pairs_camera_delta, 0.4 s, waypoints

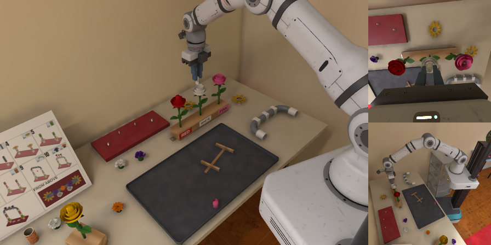R 52 -186 1170, 6 76 64, 75 -46 48, 17. Base. Camera 1553, -6 -77 -63

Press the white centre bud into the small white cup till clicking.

position x=+6 y=+7 z=-2 grip=-3 | base forward=+0 left=+0 turn_left=+0.0
